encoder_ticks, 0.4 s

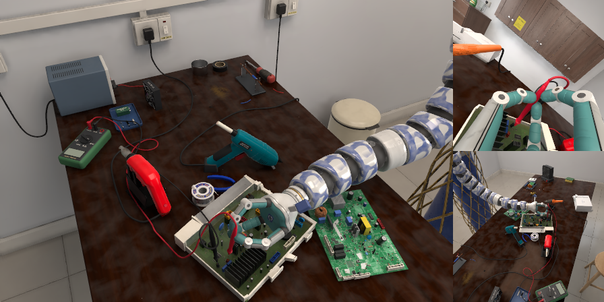R joints 6 -1 -10 21 86 -7 -27, 799 -42 879, 97 25 0, 25 -96 15, 23, tips 0 6 136, 14 23 135, -12 23 135. Torso joints 663. Camera 994 320 1492, -31 -67 -67, -91 42 0
2118,2042,1929,2291,3030,1972,1743,23,0,6,136,14,23,135,-12,23,135,663

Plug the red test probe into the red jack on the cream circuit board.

2145,2041,1919,2283,3062,1965,1683,20,0,26,115,13,7,131,-12,6,131,663
